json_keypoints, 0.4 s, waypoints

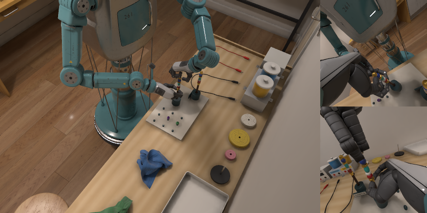R 441 -27 107, 19 84 -50, 98 -22 0, 0, tips 18 35 106, 20 55 108, 6 45 62. L 438 -36 191, 0 0 -100, 95 31 0, 9, tips 18 -30 107, 18 -63 108, 7 -45 65. Base. Camera 891 -759 1133, -36 47 -81, 75 66 5
{"right": {"points": [418.6, -128.5, 167.6, 431.0, -25.0, 107.3, 451.0, -29.4, 107.4], "thumb": [18.5, 34.8, 106.2], "index": [20.1, 55.2, 108.0], "middle": [6.0, 45.3, 62.4]}, "left": {"points": [437.4, -36.0, 311.3, 451.4, -31.3, 191.4, 423.9, -40.3, 191.3], "thumb": [18.2, -29.7, 106.6], "index": [17.7, -62.6, 108.0], "middle": [6.7, -44.6, 64.7]}, "base": [0.0, 0.0, 0.000]}

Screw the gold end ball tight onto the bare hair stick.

{"right": {"points": [418.5, -128.6, 167.5, 430.9, -25.1, 107.3, 450.9, -29.5, 107.3], "thumb": [19.6, 41.9, 103.1], "index": [20.6, 47.9, 103.8], "middle": [6.0, 45.3, 62.3]}, "left": {"points": [439.4, -36.3, 311.1, 449.2, -25.4, 191.2, 429.9, -45.5, 191.1], "thumb": [17.2, -30.4, 106.4], "index": [17.9, -63.6, 108.0], "middle": [5.7, -43.7, 73.8]}, "base": [-0.3, 0.0, 0.000]}
